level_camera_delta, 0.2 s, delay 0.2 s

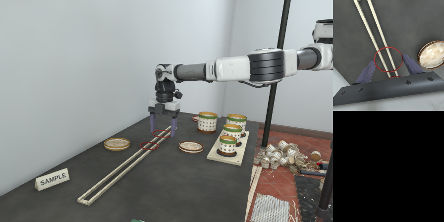R 3 323 939, -1 100 0, 89 0 -45, 77. Base. Camera 357, 1 25 97, 100 -5 0

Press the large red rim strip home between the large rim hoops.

R575456520500500500497 B500500500
